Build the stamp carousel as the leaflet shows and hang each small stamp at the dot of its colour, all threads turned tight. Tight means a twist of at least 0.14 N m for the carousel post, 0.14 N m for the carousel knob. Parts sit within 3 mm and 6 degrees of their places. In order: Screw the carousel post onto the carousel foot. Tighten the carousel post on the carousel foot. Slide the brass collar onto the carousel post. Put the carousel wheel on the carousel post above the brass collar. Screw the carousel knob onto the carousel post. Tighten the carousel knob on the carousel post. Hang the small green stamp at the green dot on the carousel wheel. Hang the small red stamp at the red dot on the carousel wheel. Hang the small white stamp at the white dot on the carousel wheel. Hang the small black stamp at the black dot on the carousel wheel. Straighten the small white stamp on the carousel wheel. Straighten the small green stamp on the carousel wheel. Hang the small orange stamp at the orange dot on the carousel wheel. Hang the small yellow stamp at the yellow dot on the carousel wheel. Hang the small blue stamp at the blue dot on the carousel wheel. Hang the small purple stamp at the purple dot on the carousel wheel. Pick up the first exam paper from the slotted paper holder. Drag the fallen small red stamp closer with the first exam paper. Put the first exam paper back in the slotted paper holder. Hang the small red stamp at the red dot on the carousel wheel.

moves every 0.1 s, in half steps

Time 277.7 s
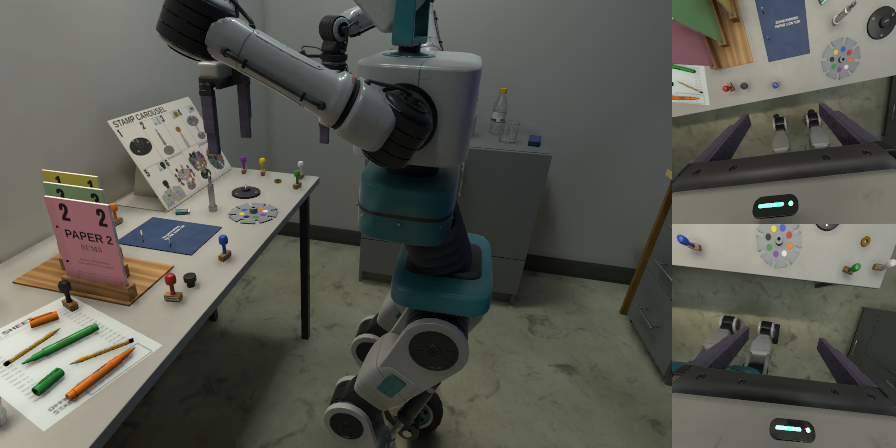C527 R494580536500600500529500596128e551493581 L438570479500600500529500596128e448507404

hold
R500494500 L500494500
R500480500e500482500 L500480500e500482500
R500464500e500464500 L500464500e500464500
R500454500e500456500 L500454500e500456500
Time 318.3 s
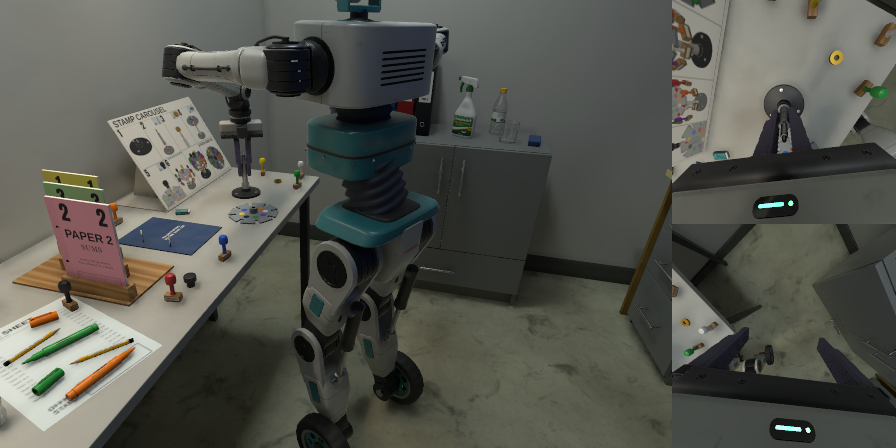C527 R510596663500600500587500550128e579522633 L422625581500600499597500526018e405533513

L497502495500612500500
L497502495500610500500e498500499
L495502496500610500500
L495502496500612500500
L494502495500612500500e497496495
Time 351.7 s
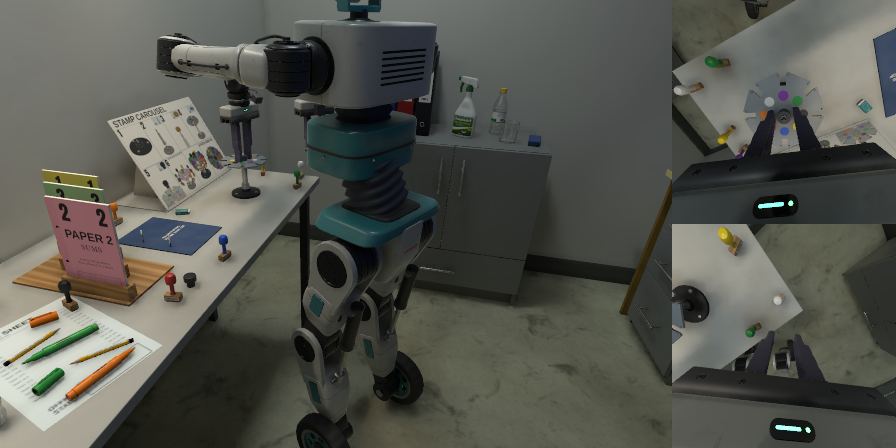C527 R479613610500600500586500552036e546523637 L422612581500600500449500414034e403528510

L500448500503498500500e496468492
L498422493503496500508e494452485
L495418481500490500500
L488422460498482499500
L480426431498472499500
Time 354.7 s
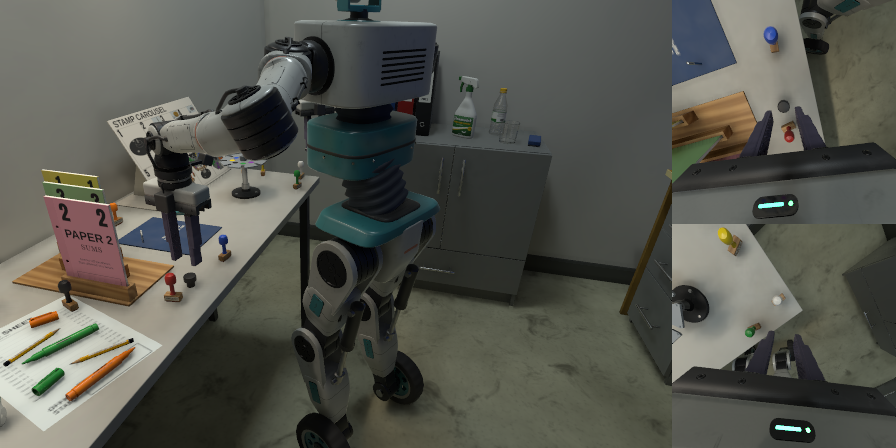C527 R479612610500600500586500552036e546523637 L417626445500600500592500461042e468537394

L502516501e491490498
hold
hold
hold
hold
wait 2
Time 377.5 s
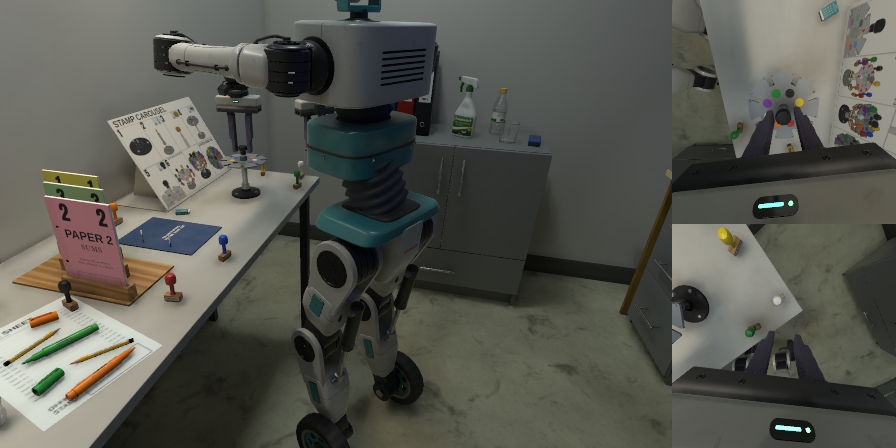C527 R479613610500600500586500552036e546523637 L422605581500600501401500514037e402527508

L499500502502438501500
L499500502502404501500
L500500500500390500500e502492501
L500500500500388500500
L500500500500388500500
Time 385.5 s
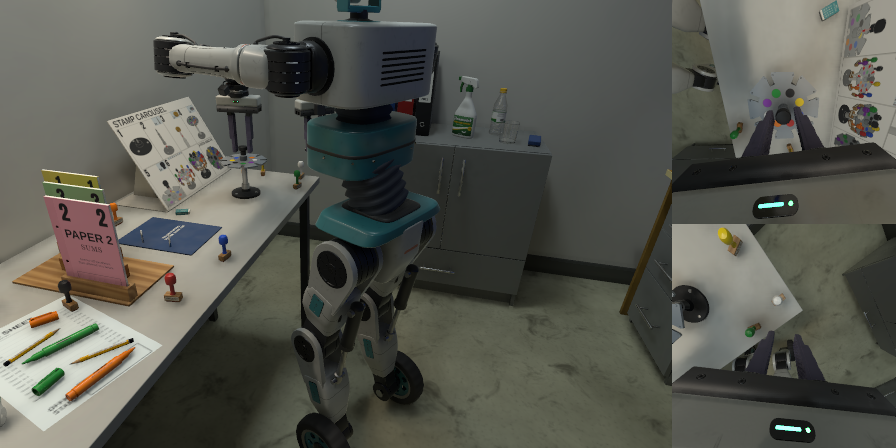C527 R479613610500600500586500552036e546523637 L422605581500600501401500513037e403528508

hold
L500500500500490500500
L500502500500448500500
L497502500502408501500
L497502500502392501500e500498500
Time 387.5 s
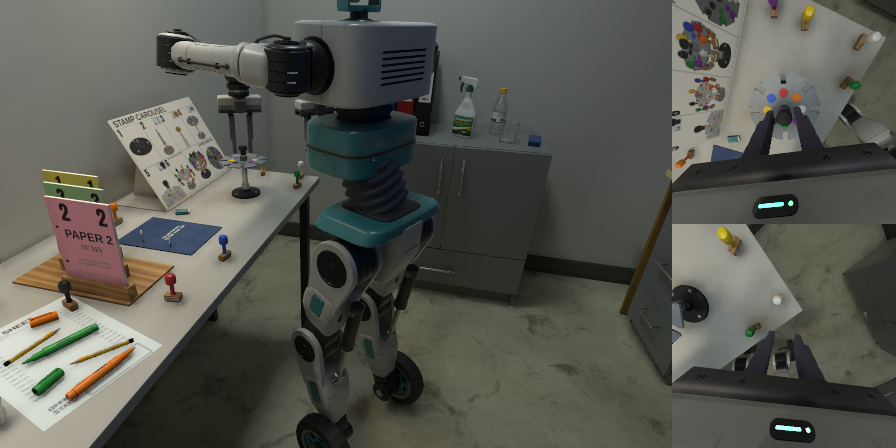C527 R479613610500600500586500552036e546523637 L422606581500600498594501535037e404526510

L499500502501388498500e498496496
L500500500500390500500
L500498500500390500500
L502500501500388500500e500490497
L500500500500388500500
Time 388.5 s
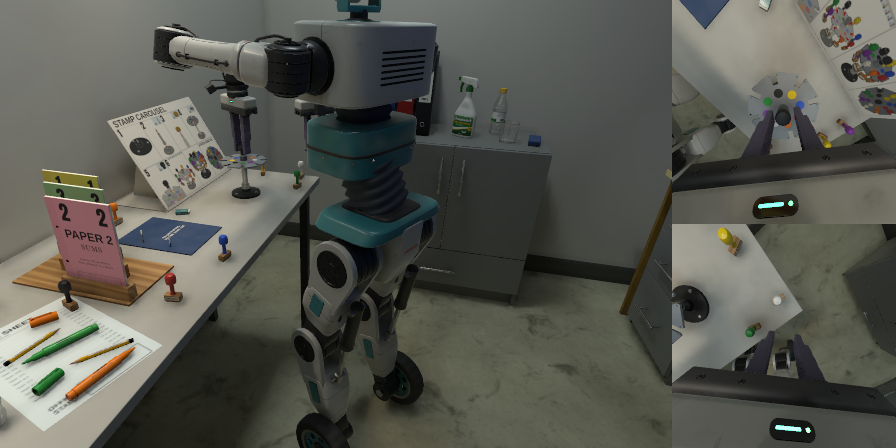C527 R479612610500600500586500552036e546523637 L422606581501600501429500570037e403523509

L499500502500440500500
hold
hold
L500500500500500500481
L500500500
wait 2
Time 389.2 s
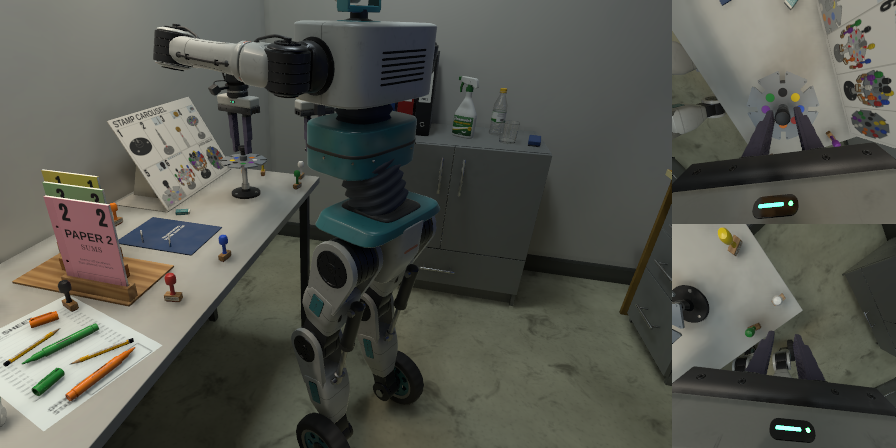C527 R479613610500600500586500552036e546523637 L422606581501600501413500549032e403524509

hold
hold
hold
L498500503502530501500
L498500503502574501490e500502500
L496500502502604501500
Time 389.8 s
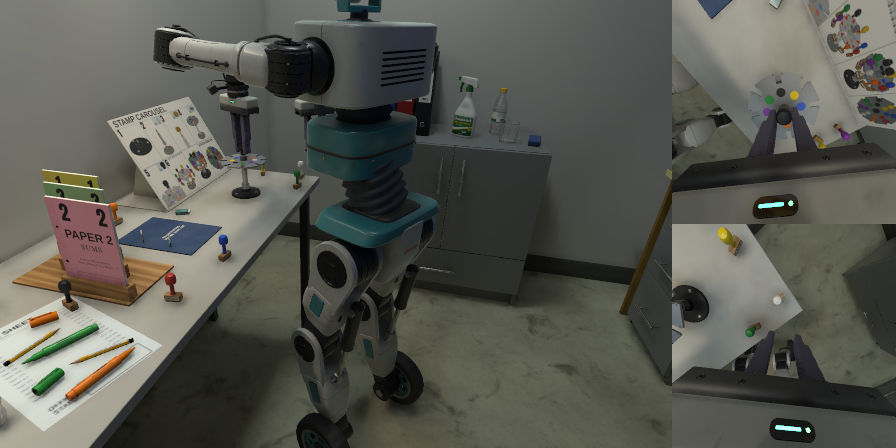C527 R479612610500600500586500552036e546523637 L423606581501600501428501570026e403524509

L496500502502612501500e500502500
L496500502500612500500
L496500502502612501500
L496500502502614501500e500504500
L496500502500614500500
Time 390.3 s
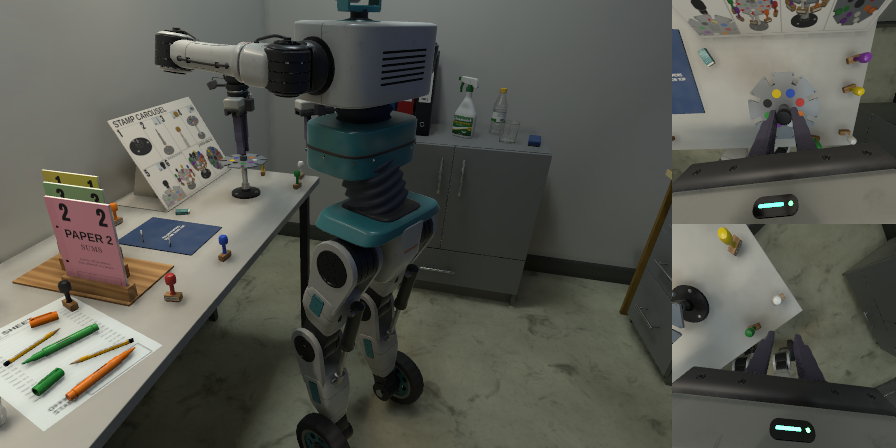C527 R479612610500600500586500552036e546523637 L423606581502600499514500599026e403526509

L496500502500614500500
L496500502502614501500e502500504
L496500502502612501500
L496498502502612501500
L496498502500614500500e500500497
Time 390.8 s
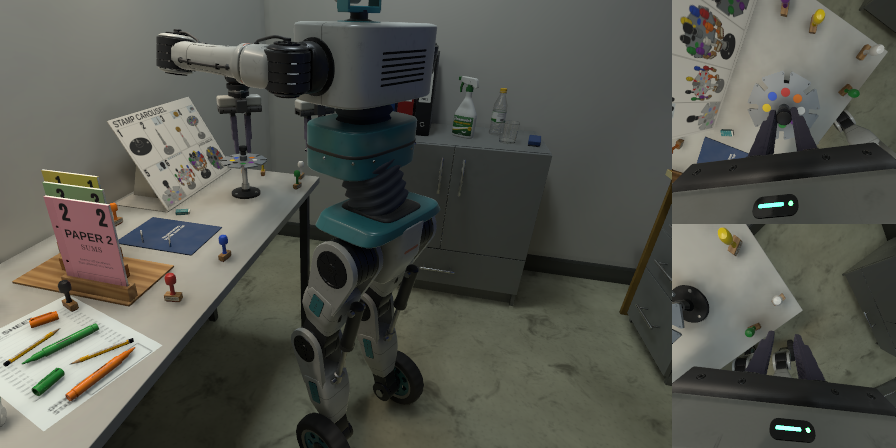C527 R479613610500600500586500552036e546523637 L422606580500600498593500537026e403527510

L498498503500614500500
L498498503500614500500e500500500
L498498503501614498500
L498498503501612498500
L498498503501612498500e498500496
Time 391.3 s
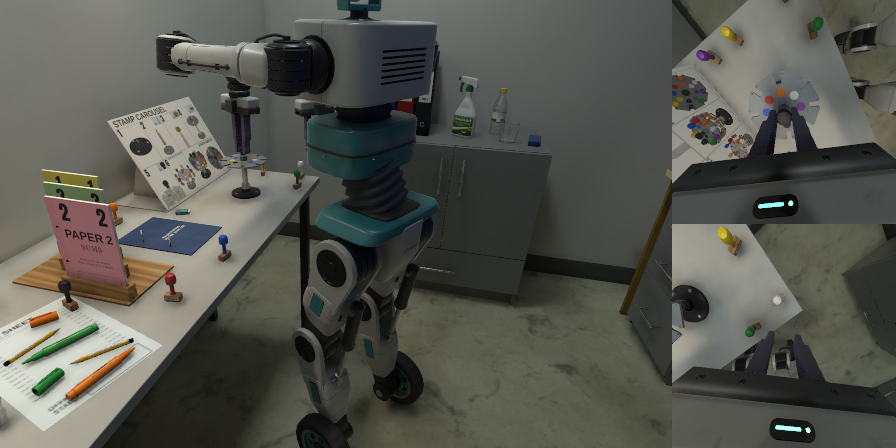C527 R479613610500600500586500552036e546523637 L422606581499600499571500429026e403528510

L498498503500614500500
L498498503500614500500
Re498500499 L498498503500614500500e498498496
L498498503500614500500
L498498503500612500500
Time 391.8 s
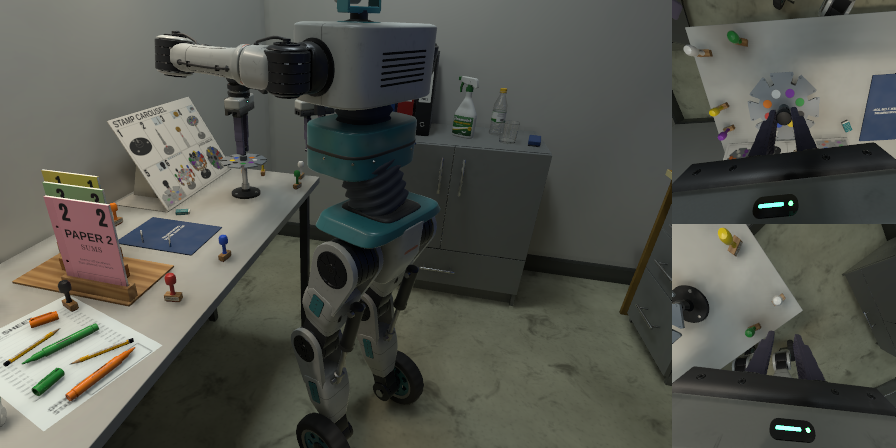C527 R479613610500600500586500552036e546523637 L422606581498600500483500401026e403528509

L498498503500612500500e498500496
L498498503500614500500
L498498503502614501500
L498498503502612501500e497500498
L498498503502612501500
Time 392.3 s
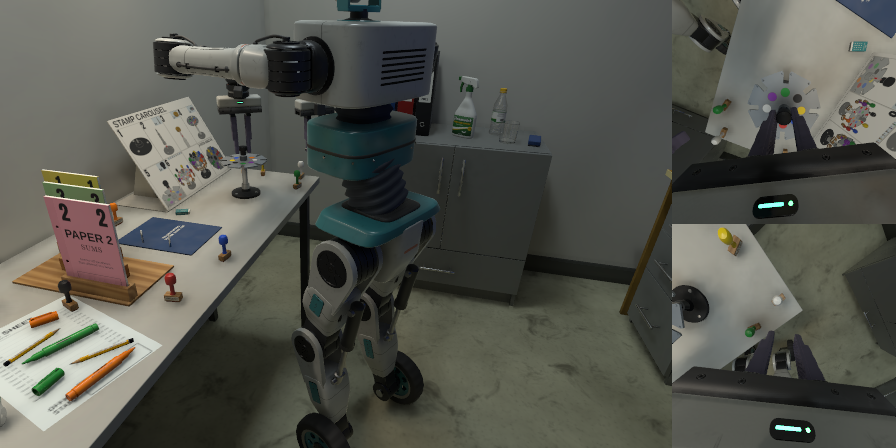C527 R479612610500600500586500552036e546523637 L422606581500600501403500475026e402529508

L498498503502584501500
L498498503502540501500
hold
hold
L498498503500500500511
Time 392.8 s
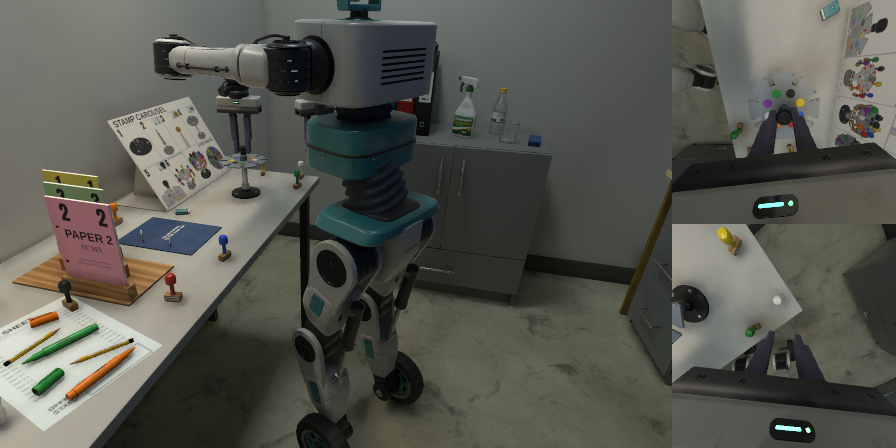C527 R479613610500600500586500552036e546522637 L422606581501600501401500513026e402529508

hold
hold
hold
L500500500500490500500
L498500499500450500500e498494499
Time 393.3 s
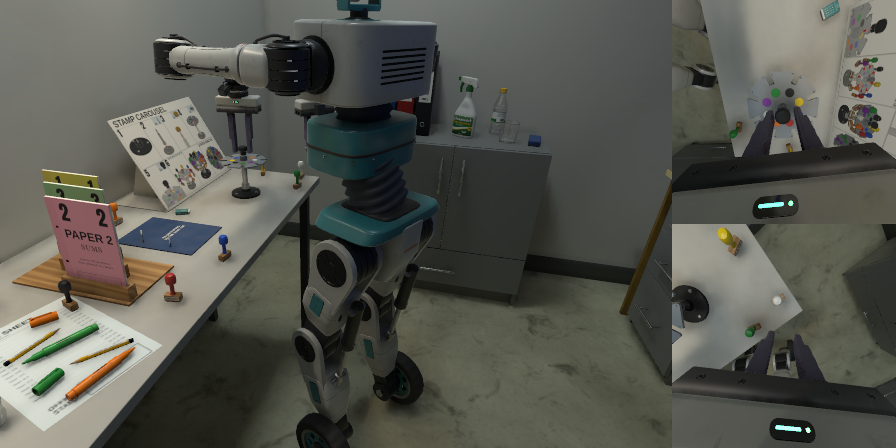C527 R479613610500600500586500552036e546522637 L422605581501600501401500510037e402529508

L498500499500410500500
Re498500499 L500500500500392500500e500494500
Re504508501 L501500498500388500500
L500500500500388500500
L500500500500388500500
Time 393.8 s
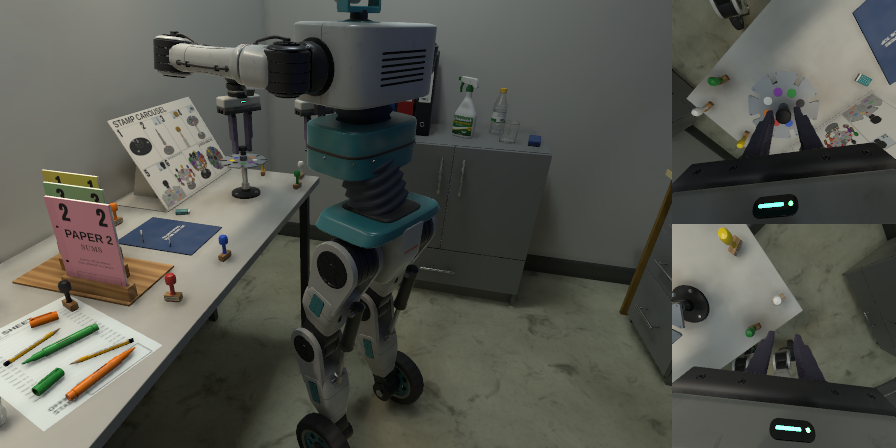C527 R479612610500600500586500552036e546523637 L422605581499600501435500424037e403528508

L500500500500388500500e504496508
L500500500500388500500
L500500500500388500500
L500500497500388500500e502500504
L498500499500388500500
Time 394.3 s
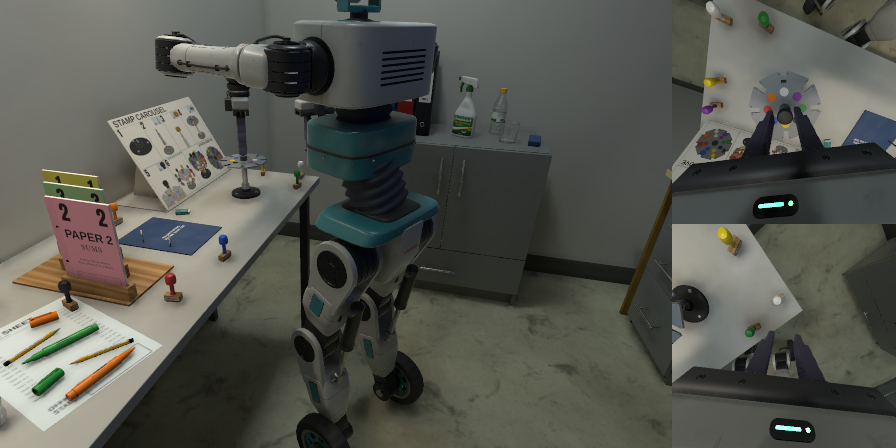C527 R479613610500600500586500552036e546523637 L422606581498600500534501406037e403527509

L500500500500390500500e504494508
L501500498498390499500
L501500498500388500500
L501502498500388500500e502498504
L500500500500388500500
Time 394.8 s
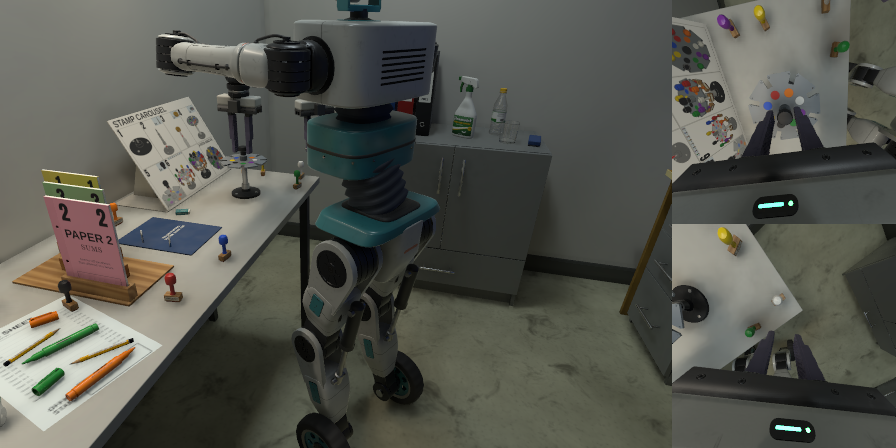C527 R479613610500600500586500552036e546523637 L422606581499600498598500483037e403527510

L502498501500388500500
L502500501500388500500e500496497
L500500500500390500500
L500500500501390498500e498496499
L500500500501388498500
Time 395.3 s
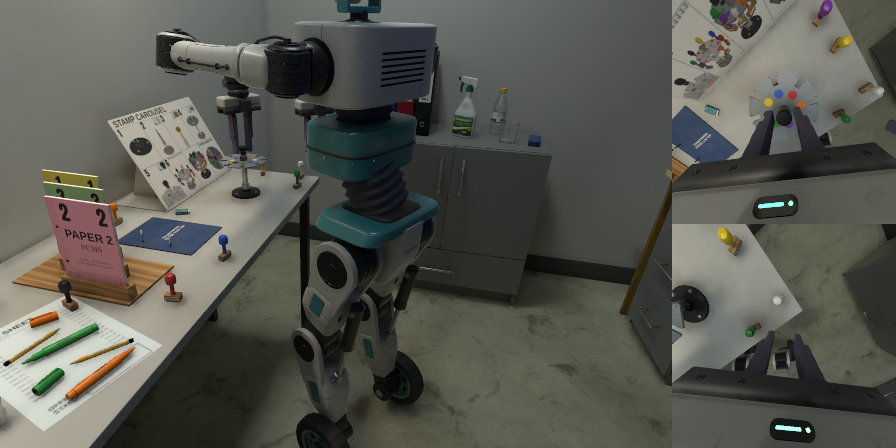C527 R479612610500600500586500552036e546523637 L422606581501600499572501570037e403526510

L500500500500388500500e498496496
L500500500500388500500
L499500502500388500500e500488497
L499500502500388500500
L502498501500390500500
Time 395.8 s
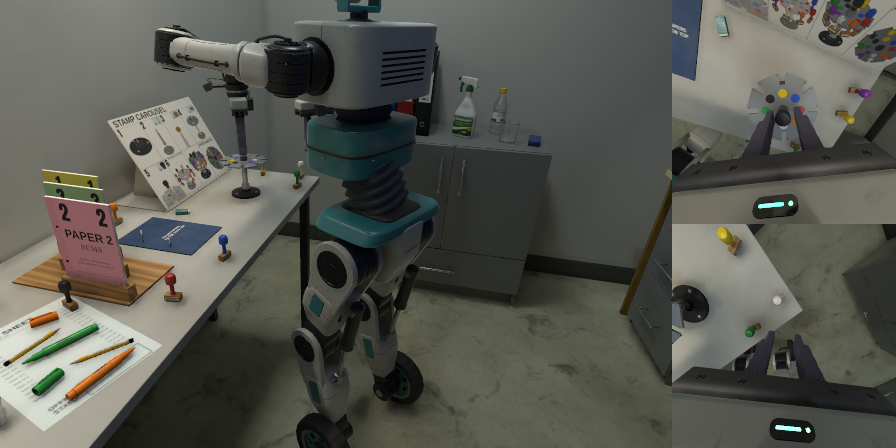C527 R479613610500600500586500552036e546523637 L422606581501600500464500593037e403524509

L500500500500390500500
L500500500501398498500e498494496
L500500500501438498500
L500500500500480500500
hold
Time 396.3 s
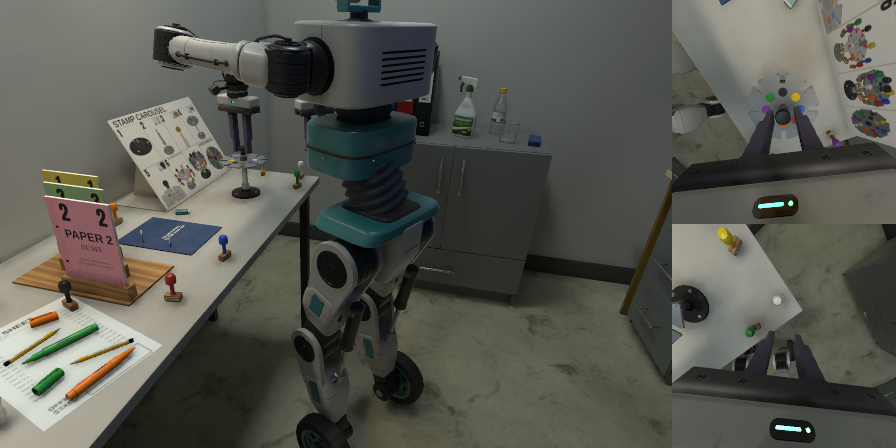C527 R479612610500600500586500552036e546523637 L422606581501600501413500549037e403523509

hold
L500500500500500500481
hold
hold
hold
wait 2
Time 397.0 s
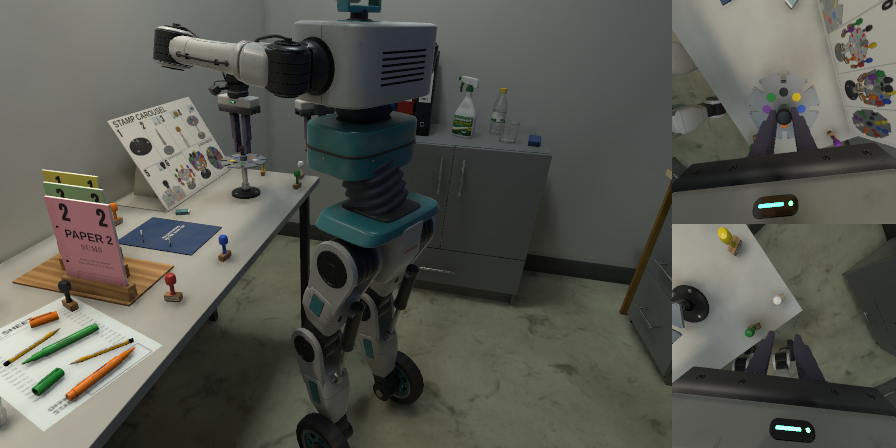C527 R479612610500600500586500552036e546523637 L423606581501600501413501549026e403523509

L496500502500512500500
L496500502502552501500
L496500502502592501500
L496500502500608500500e502504504
L496500502502612501500
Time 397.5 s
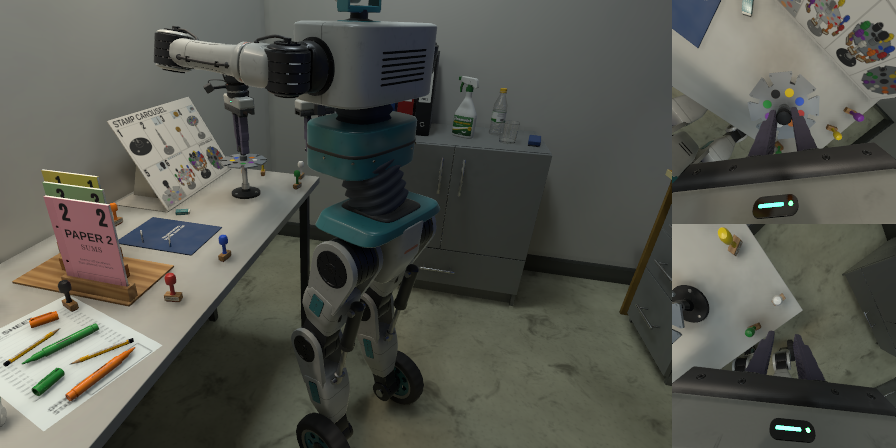C527 R479613610500600500586500552036e546523637 L423606581502600500454501589026e403525509

L496500502502614501500
L496500502502614501500e502500504
L496500502502612501500
L496500502502612501500
L496500502502614501500
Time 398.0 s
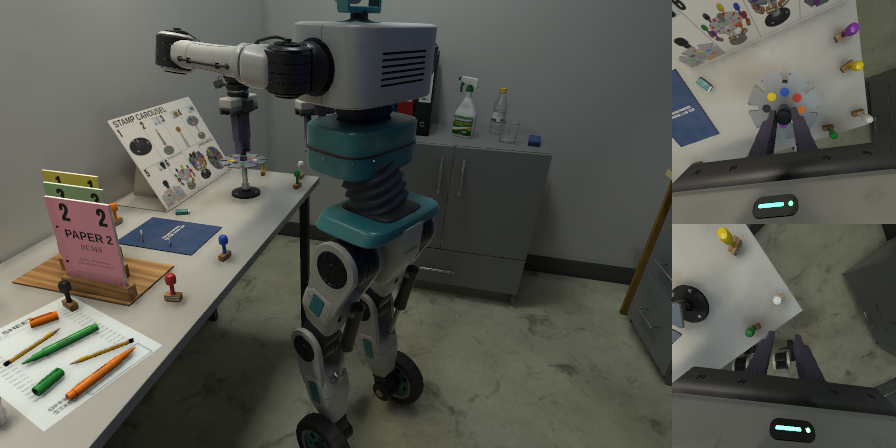C527 R479612610500600500586500552036e546524637 L423606581501600499554500584026e403526510

L496500502500614500500e502502504
L496500502500612500500
L496500502502612501500e500500500
L498500503503614500500
L498500503500614500500e500500497
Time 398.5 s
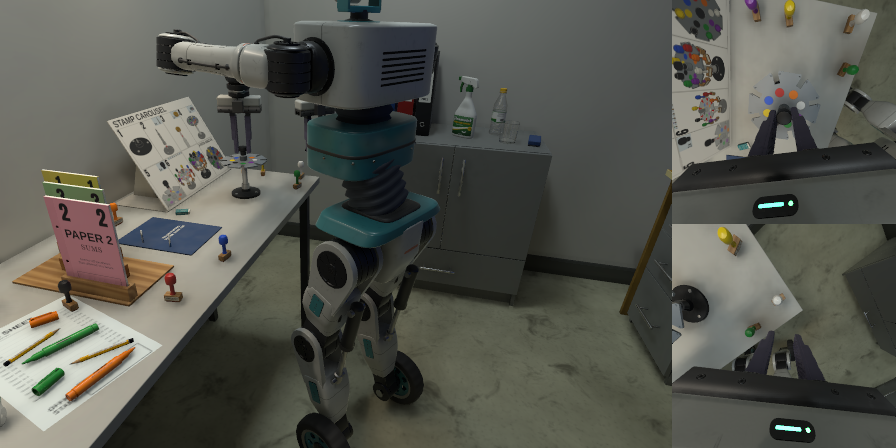C527 R479613610500600500586500552036e546524637 L422606580500600498600500495026e403527510

L498500503500614500500
L498500503500612500500
L498500503501612498500e498496496
L498500503501614498500
L498500503500614500500
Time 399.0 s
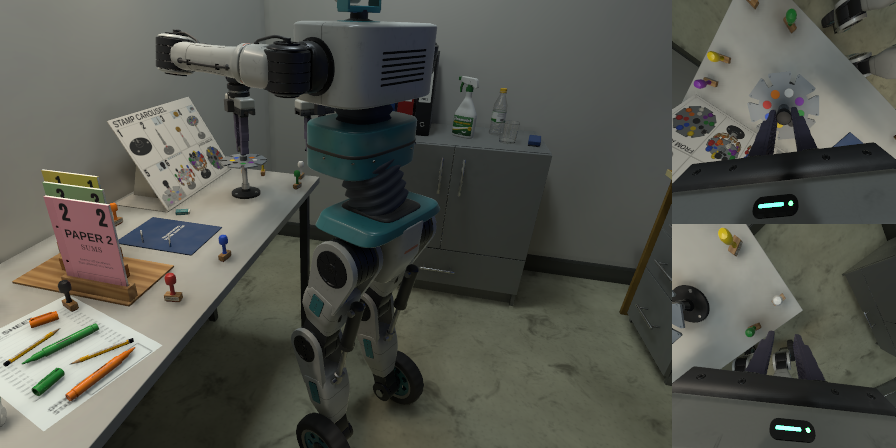C527 R479612610500600500586500552036e546523637 L422606581499600499545500411026e403527510

L498500503500614500500
L498500503500614500500e498502496
L498500503502612501500
L498500503502612501500e498498496
L498500503500614500500
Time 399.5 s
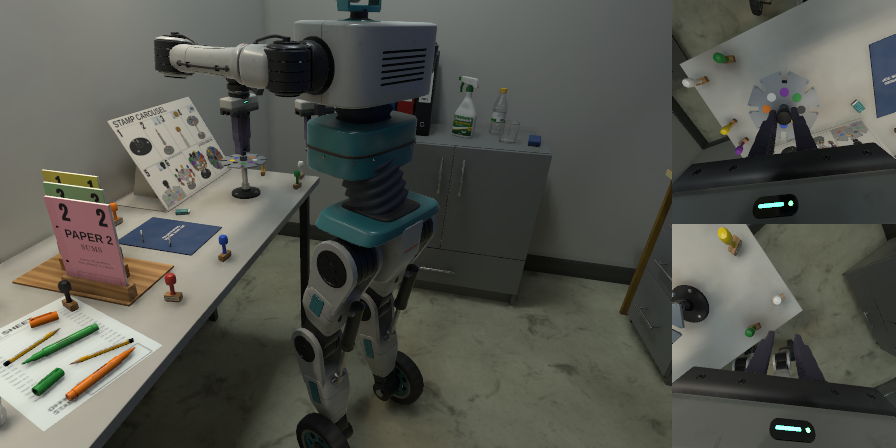C527 R479613610500600500586500552036e546523637 L422606581499600501444500417026e403528509

L498500503500614500500
L498500503502612501500e498502496
L499500502502612501500
L499500502502602501500
L498500503500562500500e498498499
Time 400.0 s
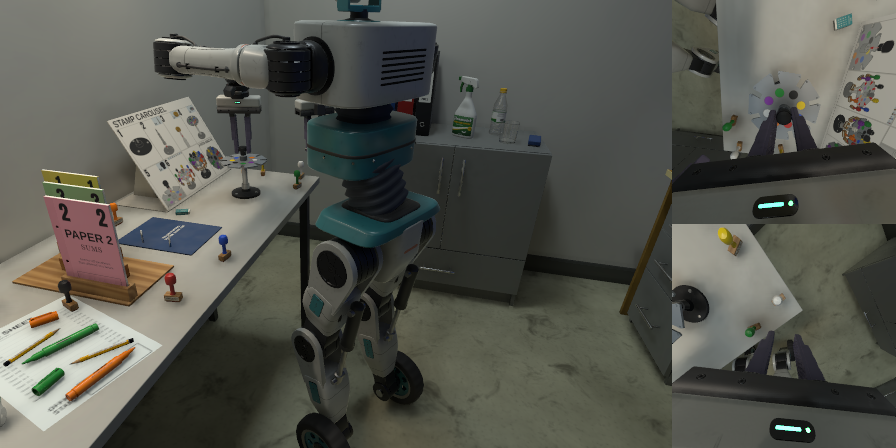C527 R479612610500600500586500552036e546523637 L422606581500600501400500504026e402529508

L498500503500522500500
hold
hold
L500500500500500500500
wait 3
L499500502500500500511
hold
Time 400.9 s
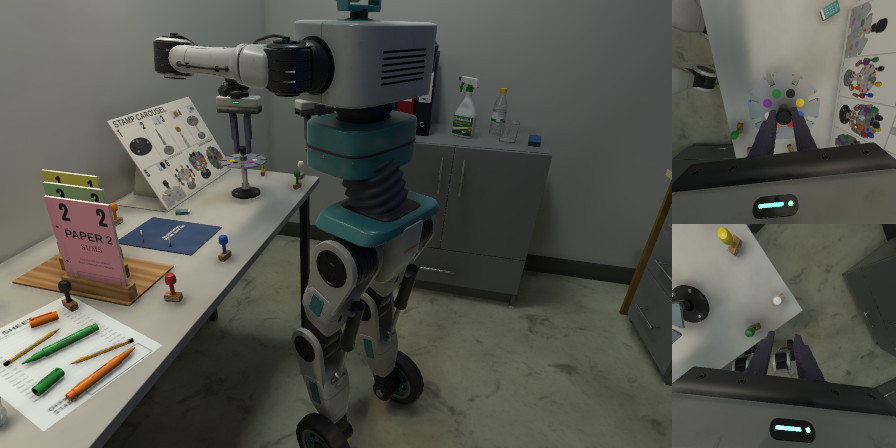C527 R479612610500600500586500552036e546523637 L422606581501600501401500513026e402528508

hold
hold
hold
hold
L501500498500496500500
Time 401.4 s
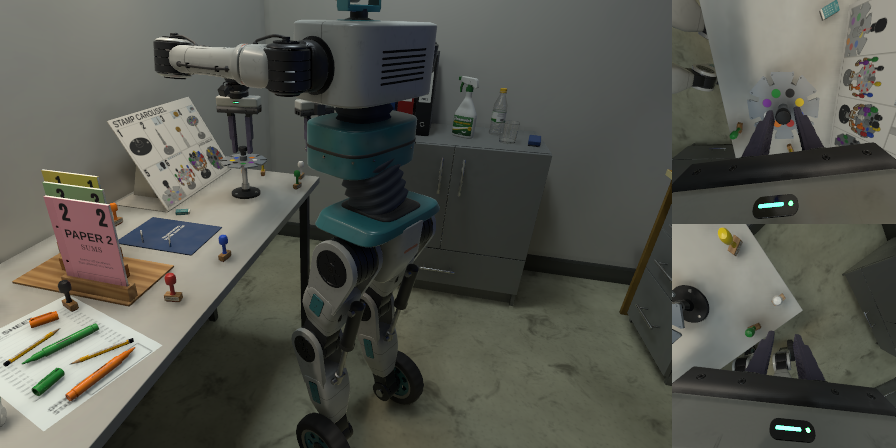C527 R479612610500600500586500552036e546523637 L422606581500600501401500513037e403528508

L500500500500460500500
L497500500502414501500
L497500500500392500500e498498499
L500500500500388500500
L500500500500388500500e500496503
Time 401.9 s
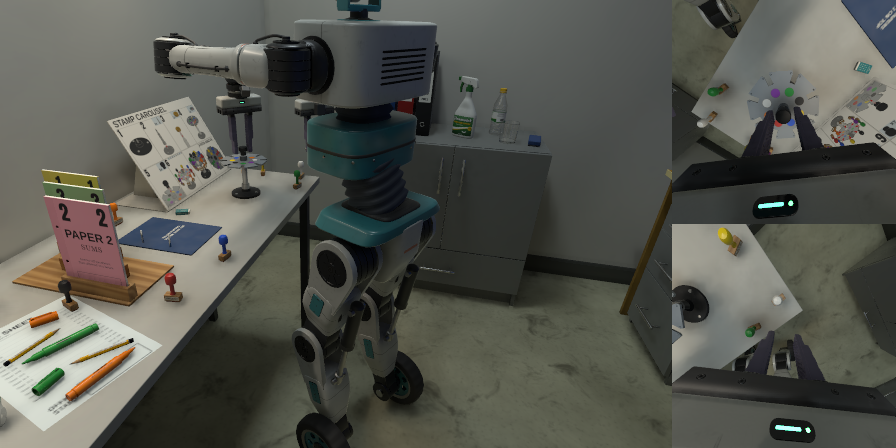C527 R479612610500600500586500552036e546523637 L422606581499600501424500435037e403528508

L500502500500388500500
L500500500500388500500e500498503
L500500500500388500500
Re500502500 L498500499500388500500e502494504
L501500498500388500500
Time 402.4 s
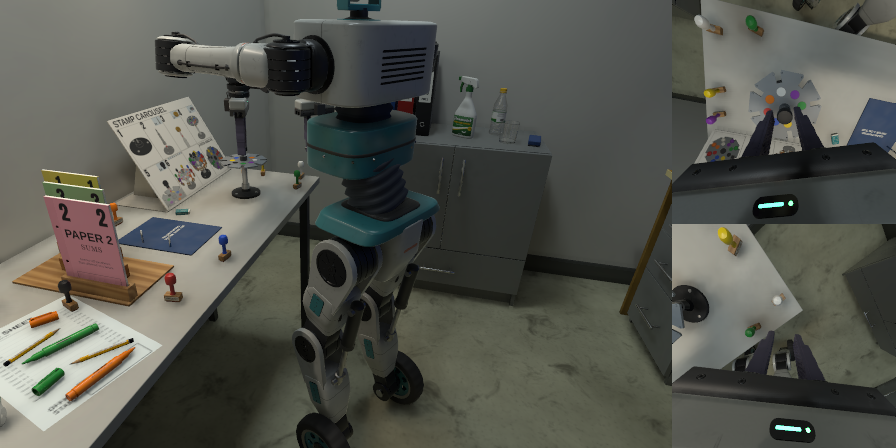C527 R479613610500600500586500552036e546523637 L422606581498600500520500402037e403528509

L500498500500388500500
Re498500499 L500500500500392500500e502498504
L500500500500430500500
L500500500500474500500
hold
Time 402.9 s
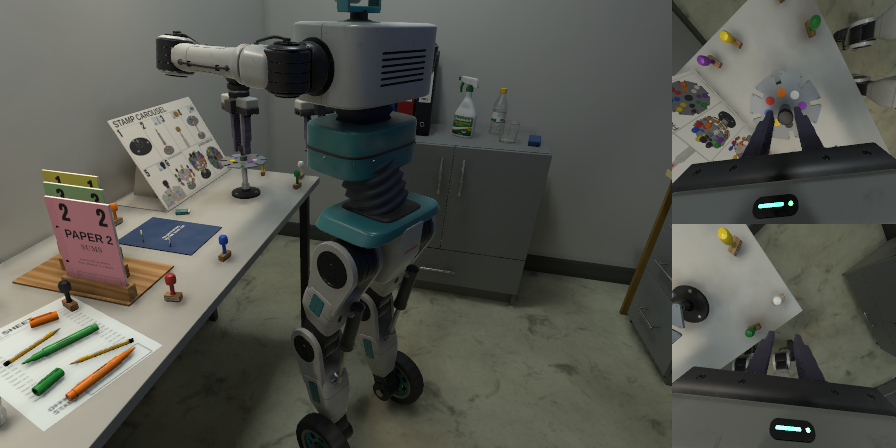C527 R479612610500600500586500552036e546523637 L422606581499600499574500433037e403527510

hold
L500500500500502500481
hold
hold
hold
